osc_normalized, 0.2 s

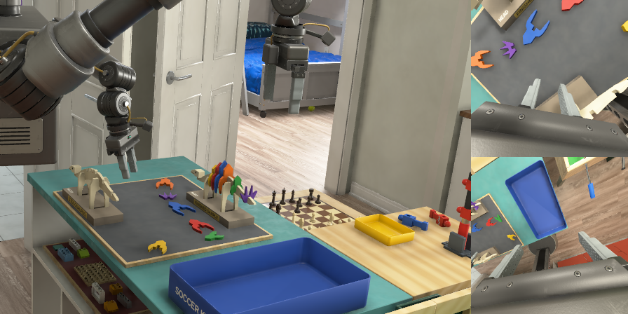R 566 -263 1264, 0 0 -100, 0 -100 0, 110. L 420 369 895, 24 -4 -97, -66 -74 -13, 36. Camera -67 -1503 1577, 38 87 -30, 92 -37 9

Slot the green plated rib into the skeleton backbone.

[0.000, -0.001, 0.000, 0.000, 0.000, 0.000, -1.00, 0.206, -0.251, -0.108, -0.058, -0.182, 0.297, 0.34]
